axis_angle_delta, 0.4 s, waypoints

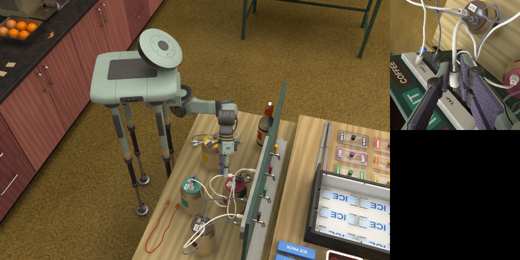R 416 -647 444, -7 -60 -80, -16 79 -59, 15. Base. Camera 298 -1617 1822, 0 67 -75, 100 -4 -4

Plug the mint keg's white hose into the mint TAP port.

position: 3.5 -2.9 -4.0; rotation: -0.46 -0.51 -0.72 18.9; gripper: 0.0
